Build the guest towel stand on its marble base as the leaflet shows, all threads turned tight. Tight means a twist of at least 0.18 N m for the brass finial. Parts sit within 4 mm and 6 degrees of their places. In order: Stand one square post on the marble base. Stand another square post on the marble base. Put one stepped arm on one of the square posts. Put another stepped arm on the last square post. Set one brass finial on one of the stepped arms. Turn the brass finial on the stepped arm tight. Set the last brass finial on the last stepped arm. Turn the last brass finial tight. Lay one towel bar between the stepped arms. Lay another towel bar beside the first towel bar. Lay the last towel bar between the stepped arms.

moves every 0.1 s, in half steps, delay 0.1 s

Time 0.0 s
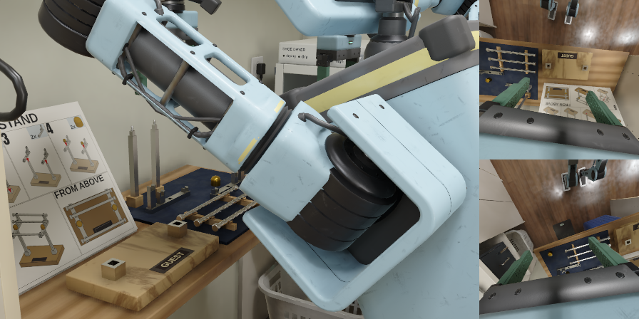C517 R549546526499600500440500420110e624496542 L466537474500600500441500419110e457501400

hold
R500502500 L500502500
Re500494500 Le499496498
Re500488503 L500502500e499490498
R500502500e500482503 Le497486497
Re500476503 L498504501e497484497
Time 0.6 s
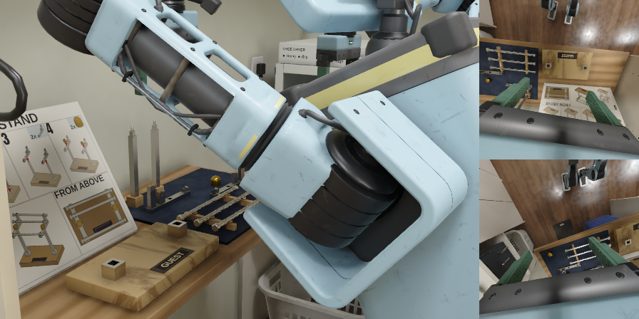C517 R549546526499600500440500420110e624495542 L466537474500600500441500419110e457499399

Re498470501 Le499478496
Re498466501 Le499476496
Re496460501 Le501474494
R500504500e494458499 L500504500e503470495
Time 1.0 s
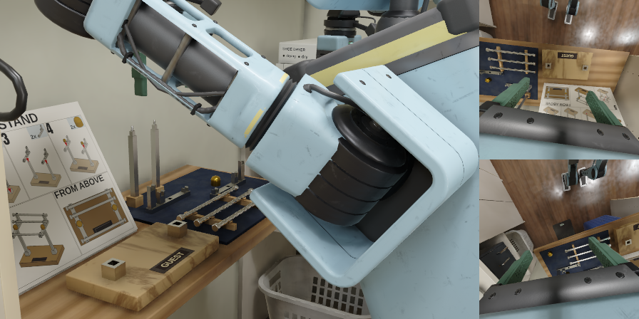C517 R549546526499600500440500420110e624489543 L466537474500600500441500419110e457495399

Re496456498 Le505470496
R502502499e495456497 Le507472496
Re493454495 Le510470497
Re492456494 L500500500e513472497
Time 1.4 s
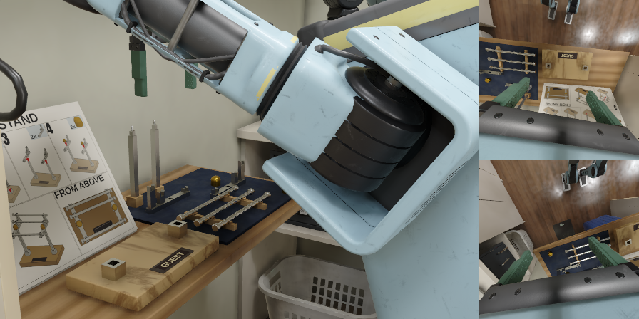C517 R549546526499600501440500420110e623479542 L466537474500600500441500419110e458488398

R500500500e492462494 Le514476499
R501500502e495470494 L500502500e513482500
Re496476493 L500498500e512484498
R502498499e498482494 L500498500e509488498
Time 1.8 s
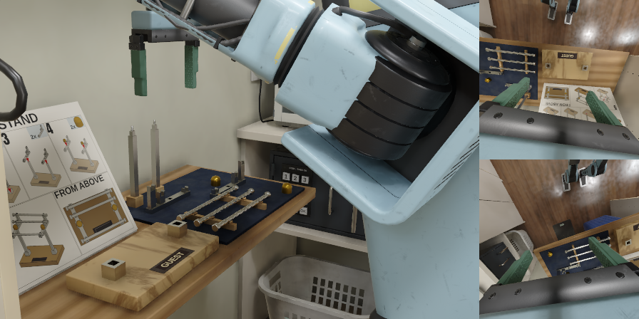C517 R549546526500600501440500420110e621470541 L466537474500600500441500419110e461483397

Re500490497 L500496500e506492498
L500496500
hold
hold
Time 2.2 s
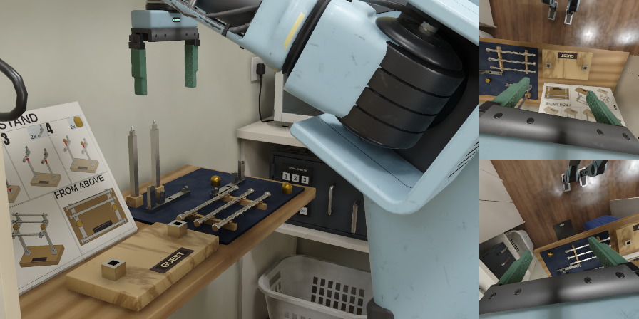C517 R549546526500600500440500420110e621468540 L466537474500600500441500419110e462481397

hold
R500498500
B500500502
B501498512
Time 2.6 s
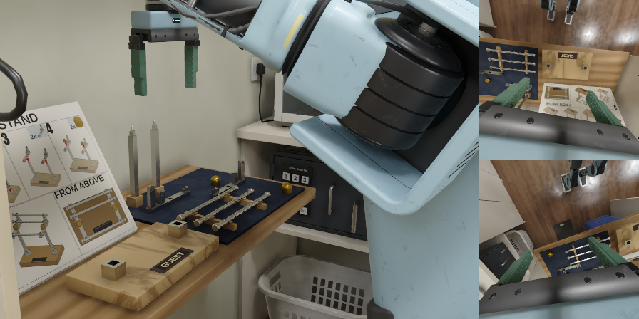C517 R549546526500600500440500420110e621468540 L466537474500600500441500419110e462481397

B502495526
B502491542
B503489554
B504488563
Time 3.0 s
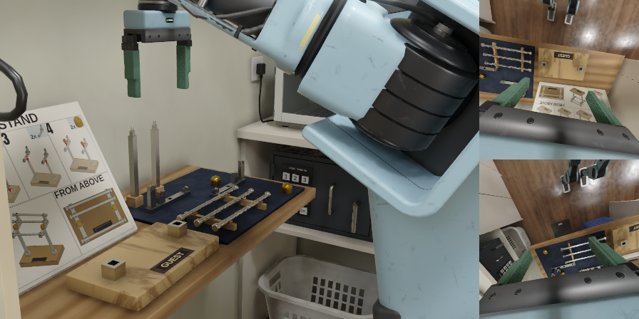C517 R542546526500600500446500416110e613468545 L463537467500600500447500415110e465481391

B505487568
B505486570
B504487568
B504488563
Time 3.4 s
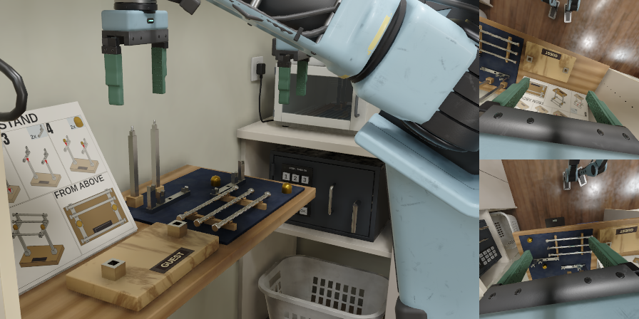C517 R523546523500600500464500407110e589468556 L458537450500600500465500406110e475481375

B503490553
B502492541
B502495527
B501497512
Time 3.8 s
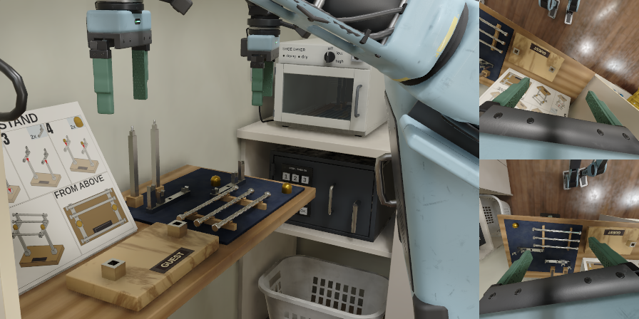C517 R509546518500600500480500402110e568468561 L456537435500600500481500402110e486481364

hold
hold
hold
hold
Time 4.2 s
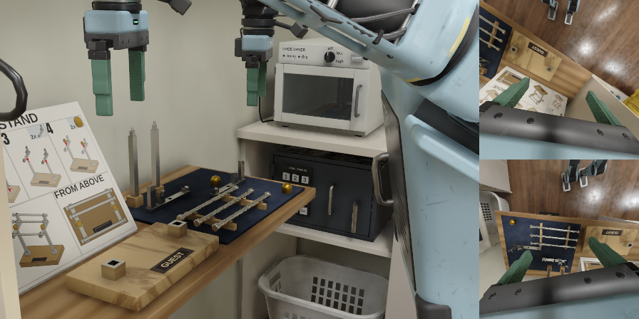C517 R507546517499600500482500402110e565468562 L456537433500600500483500401110e487481363

hold
hold
hold
hold
L500500500
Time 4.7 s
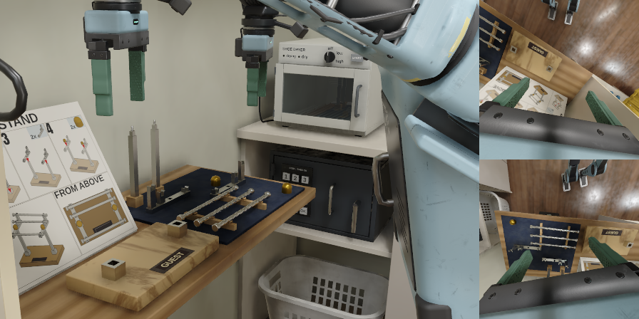C517 R507546517499600500482500402110e565468562 L456537433500600500483500401110e487481363

R499498506500502500500
R500496513500504503500
R499494521500506503500
R500494526500508503500
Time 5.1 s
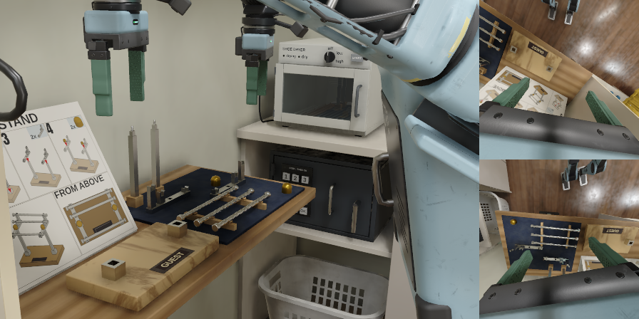C517 R507546519498600500480500402110e566469562 L456537433500600500483500401110e487481363

R500492531500512503500e528502508
R501490536499514506500e533504509
R503490542499514506500e538514515
R504492546497516505500e541520518
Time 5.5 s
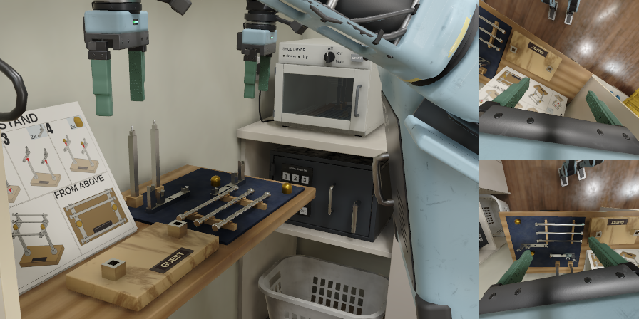C517 R507544526495600500471498404110e572470565 L456537433500600500483500401110e487481363

R505494547497516505500e542524520
R508492550497518505500e545526520
R509498549494518505500e545532520
R511502548492518506500e542540520
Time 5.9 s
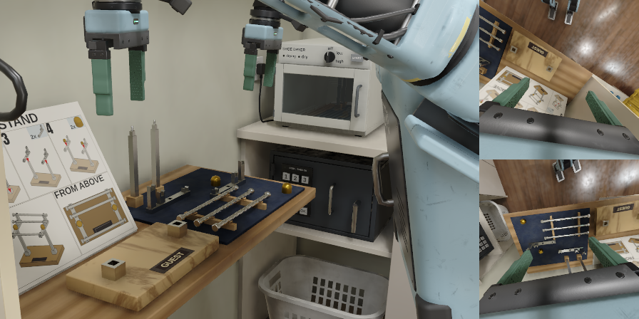C517 R508542537491600497459493409110e581476569 L456537433500600500483500401110e487481363

R513508547493518504500e541546521
R512510542491516505500e538552521
R509516536490516503500
R507518531487514503500
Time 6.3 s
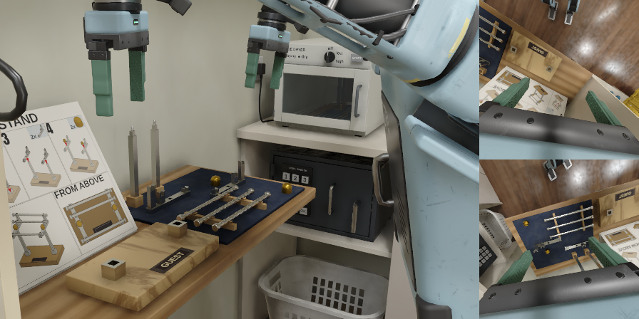C517 R511544546486599491448485416110e591486574 L456537433500600500483500401110e487481363

R506526523486510501500e517564517
R500530516487508500500e508574519
R495532507487506500500e500570516
R490534498487504500500e492566512
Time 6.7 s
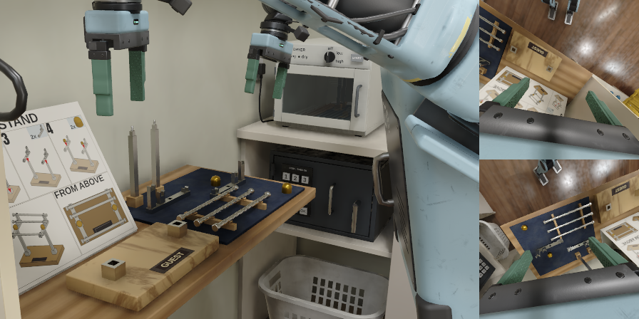C517 R511550551484597481442476422110e595500578 L456537433500600500483500401110e487481363

R485534489487500500500e482568510
R480532482489496499500
R475532476490494498500e463564505 Le501496502
R470534467492492496500e454558504
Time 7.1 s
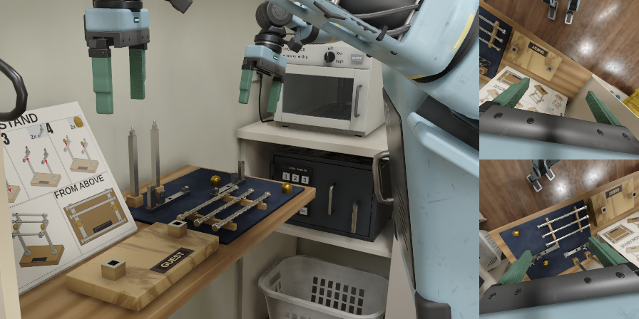C517 R508557548485595472443469424110e591514580 L456536433500600500483500401110e488480363

R464522460493488498500e446548500
R464518457496486498500e441540497
R463514455499486498500e438530494
R465516454502484496500e434526492
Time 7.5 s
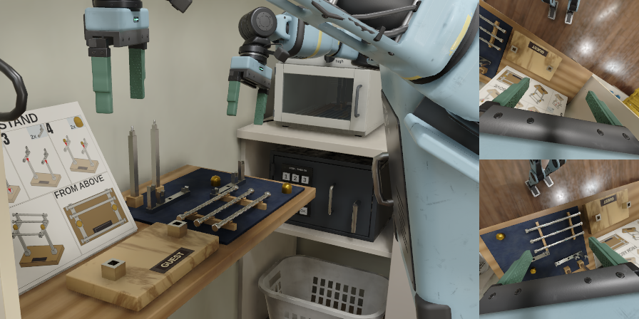C517 R500562539490594467450467420110e580525580 L456536433500600500483500401110e487480363

R463506455506482498500e431512489
R466504458509482498500e433504488
R467500457510484500500e436498485
R470496460510484500500e438492484
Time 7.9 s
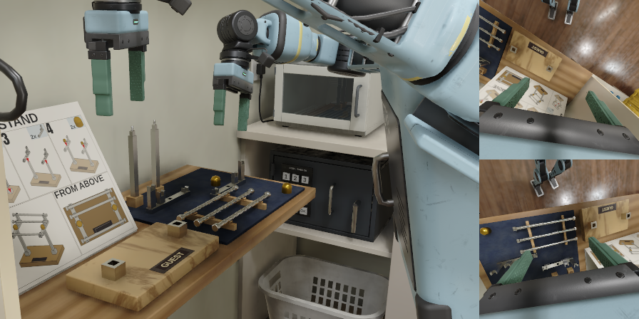C517 R492564530496596471460472413110e565529578 L456537433500600500483500401110e487481363

R471492464513484500500e442486483
R475496469514486499500e444484482
R476490473516486500500e451478481
R479490478516488500500e455476483
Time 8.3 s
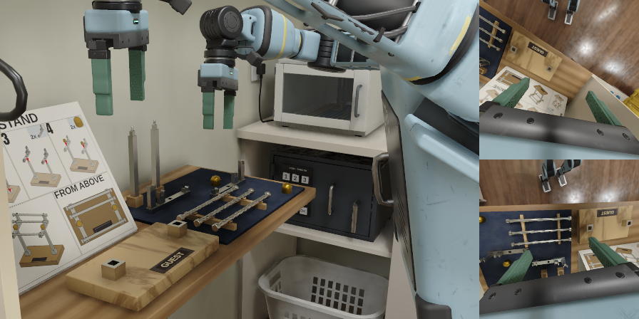C517 R486562522499598481470481406110e552526574 L456537433500600500483500401110e487481363

R479488481514490501500e460474483
R483492483513492500500e465478482
R484488487514492501500e472478484
R488490492511492501500e476480486
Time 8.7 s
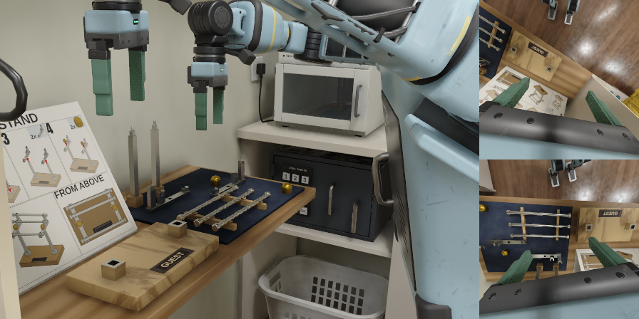C517 R482560518500600492477492403110e543521570 L456536433500600500483500401110e487481363

R491492492508494501500e481484490
R492492494508496501500e485484491
R493494495507498502500e488488492
Re493494495
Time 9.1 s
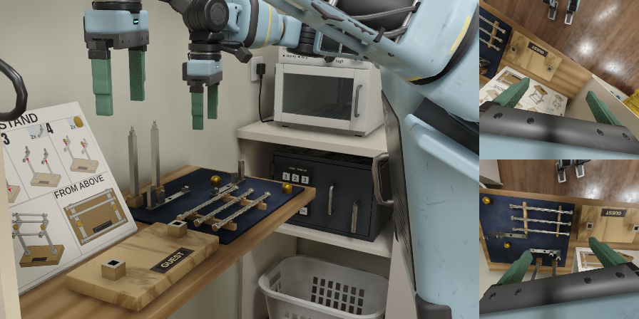C517 R480558517499600499481499402110e538517568 L456537433500600500483500401110e487481363

R500498500502500499500
R500500500
hold
hold
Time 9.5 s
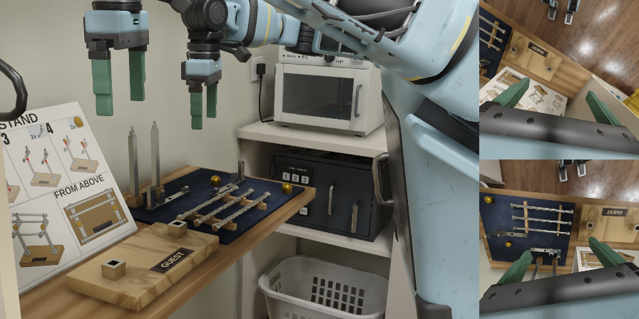C517 R480558517500600500481500402110e537516567 L456537433500600500483500401110e487481363

R498500501 L502500499
R489500506 L508500491
R476500515500504500460 L518500480
R452500527500510500460 L534500459
R431500539500514500460 L551500442
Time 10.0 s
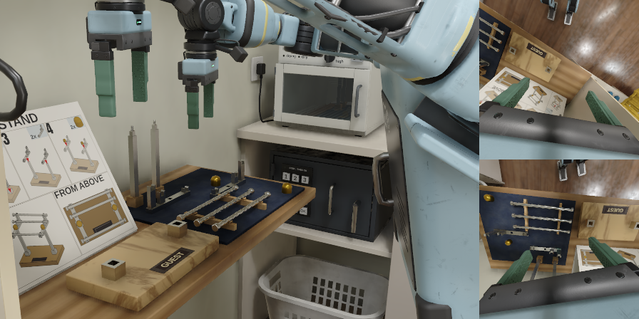C517 R477558518500600500480500402110e536516566 L458537431500600500483500401110e488480360

R417500547501518502500 L561500429
R408500552501520502500 L566500423
R405500555501520502460e453490459 L569498420
R407500554501518502460e449486451 L569500423
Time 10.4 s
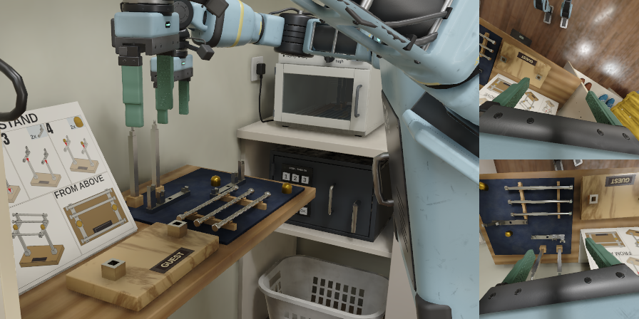C517 R460558528500600500468500405090e529516561 L470537417500600500483500401110e493480343

R414498550501516502468 L559500436
R425500544501516502500 L548500448
R437504537501514502500 L537500457
R461520522501510502500 L529500466e526502468
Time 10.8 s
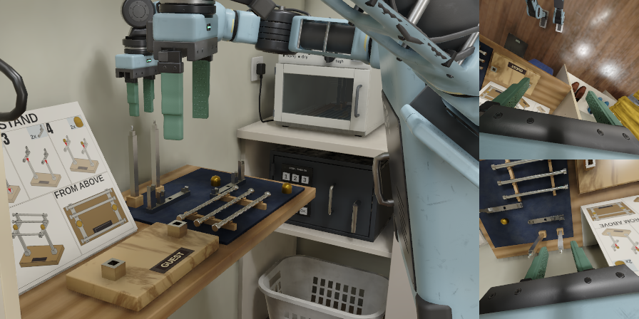C517 R442557538501600499456500410044e517514549 L483537402500600500483500401110e501482328

R484530508 L521500478
R495524504501502502500
R498516501
hold
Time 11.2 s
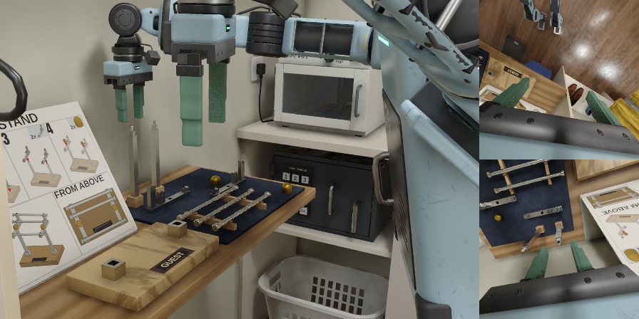C517 R437562541500600500452500412044e513516543 L488537397500600500483500401110e505482322

L499500498
hold
hold
hold
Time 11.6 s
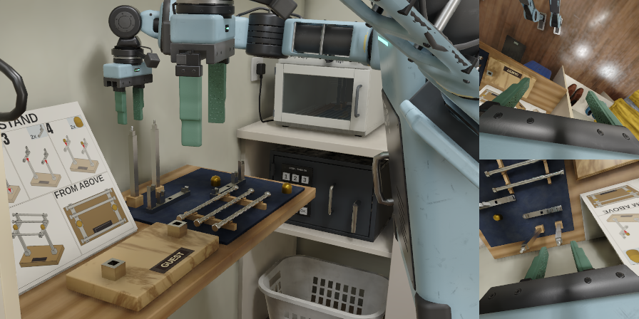C517 R436563541500600500452500413044e513516543 L488537397500600500483500401110e505483322

R501508502
R503518500
R502532499500502500500
R502546499
